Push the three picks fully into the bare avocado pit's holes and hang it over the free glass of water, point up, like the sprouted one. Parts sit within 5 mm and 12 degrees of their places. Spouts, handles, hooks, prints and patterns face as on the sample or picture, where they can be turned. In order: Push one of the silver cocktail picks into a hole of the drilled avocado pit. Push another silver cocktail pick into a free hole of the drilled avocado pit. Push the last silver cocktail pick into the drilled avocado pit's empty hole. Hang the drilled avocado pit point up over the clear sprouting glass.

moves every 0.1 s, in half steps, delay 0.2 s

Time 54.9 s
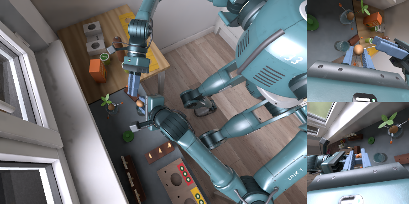C568 R476627306484556418446564554021e507603422 L483639303452564560504434575027e565630227

R499498502506494494500
R498496506513484487500
R497492508520476480500
R498492511527468473500
R500488512531464470500
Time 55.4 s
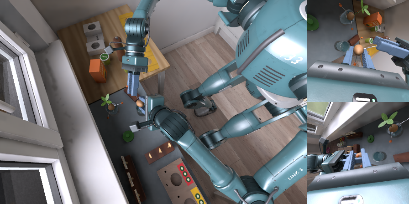C568 R476626307494561421446564554021e505601419 L483639303452564560504434575027e565630227

R501486513531464470500
R502486511526470474500
R502490508519478481500
R501496506
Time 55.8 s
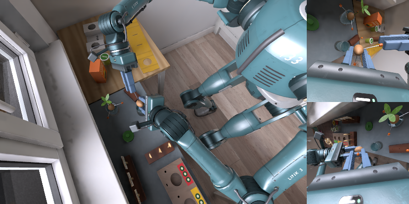C568 R476623309527574439446564554021e499597405 L483639303452564559504434575027e565630227

R501500503504496498500
hold
hold
R499502502500502500479
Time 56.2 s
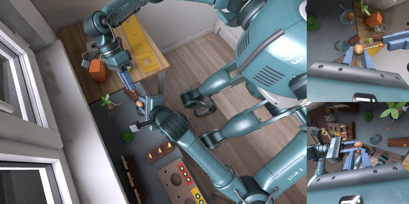C568 R477623310536576446445564554021e497596401 L483639303452564560504434575027e565630227

hold
R500500500
hold
hold
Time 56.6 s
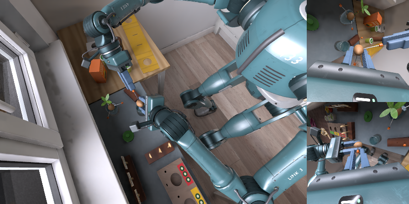C568 R476623310536576446446564554007e498596401 L483639303452564560504434575027e565630227

hold
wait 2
R501504498
R501506498
R502508497
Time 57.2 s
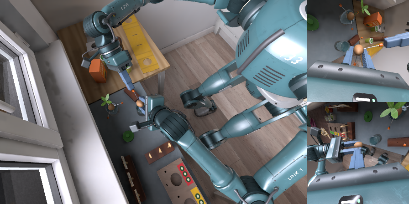C568 R477623310535576446446564554000e498596401 L483639303452564560504434575027e565630227

R505508496
R506512494
R507516493
R510520492
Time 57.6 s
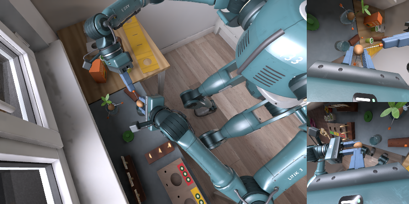C568 R477624310535576446446564554000e498597401 L484640303452565559503434575027e565630227

R511522490
R512524489
R512526489
R511522490
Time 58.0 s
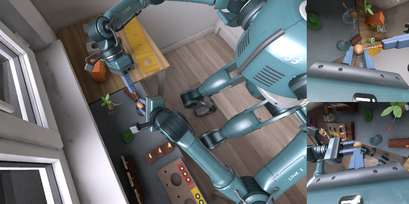C568 R478626309535576445446564554000e498598401 L484641302453566558502435576027e565631227

hold
hold
R507518490
R506522487
R509526487
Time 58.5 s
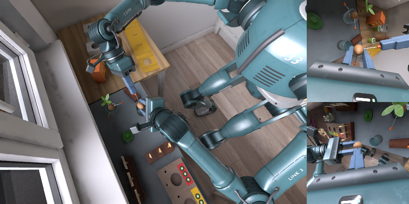C568 R478627308535576445446564554000e498599401 L484641302453566558502435576027e565631227

R510528488
R512528489
R513528487
hold
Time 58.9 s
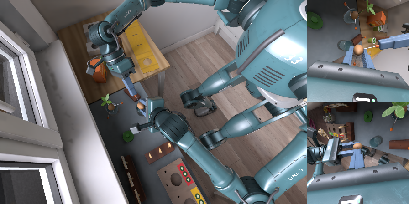C568 R478629307535576445446564554000e498599401 L484642302453567558501435576027e565631227

hold
hold
R515526488
R516530487
hold
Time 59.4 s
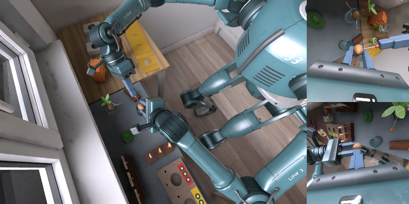C568 R478629307535576445446564554000e498600400 L484643301454568557501436577027e566631227

R515528488
hold
hold
R511520490e499500494
R509512494
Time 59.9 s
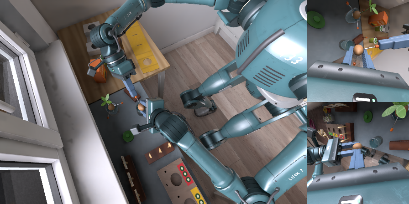C568 R478630307535576445446564554000e498600400 L484643301454568557500436577027e566631227

R503498499
R498486506
R490476515501500503500
R482474524502502508500
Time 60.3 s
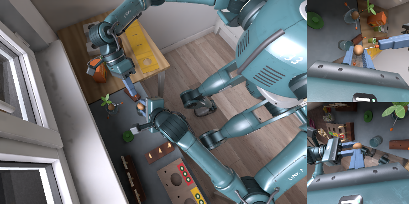C568 R478628308535576445446564554000e498598401 L484641302453566558502435576027e565630227

R474490536502506523500
R472516544504510538500 L500500500499502502500
R468538549505512551500 L500502500493508507500
R466550549508514558500 L499502497487518516500
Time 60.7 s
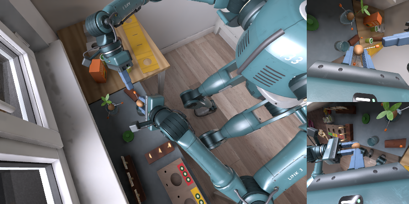C568 R474625314525580446440557557000e500596408 L483639303452564560504434575027e565630227

R466554552508516560500 L499502497476532530500
R468554553507516562500 L499502497466546542500
R471556548508512558500 L499500497461554549500
R474558540506510549500 L498502496460556550500
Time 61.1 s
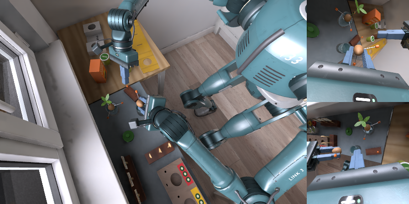C568 R467635324483585450430525566000e506597422 L483640303452564559528447580027e565628226

R484562525504508531500 L496502495459556552500
R493562515502504516500 L496500495459556552500
R497550505 L495500497459556552500
R498534503501500503500 L497500498459556552500
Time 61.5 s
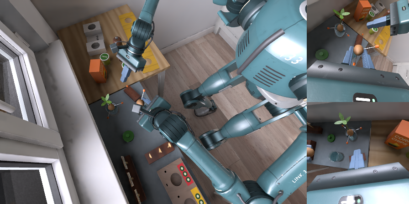C568 R463648331455577455431502572000e510602427 L483640302452564560571489569027e565625224

Re500502500 L497498498459556552500
R500504500 L497498498459556552500
L496498499458554549500
L497498501463550545500
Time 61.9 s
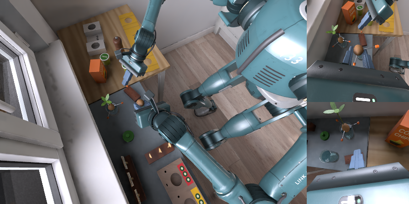C568 R462654332454576455431500572000e510603427 L482640302452564560588537532027e564622222

L497498501473540535500
L498500499481526521500
L500500500491512511500
hold
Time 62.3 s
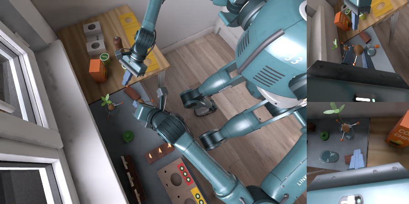C568 R462654332454577455431500572000e510603427 L481639302452564560576564492027e563620222

hold
hold
R500500500500500500517
hold
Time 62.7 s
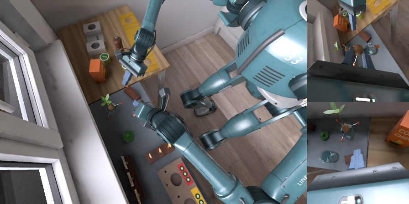C568 R462654332454577455431500572000e510603427 L481639302452564560574566488027e563619221

hold
hold
hold
hold
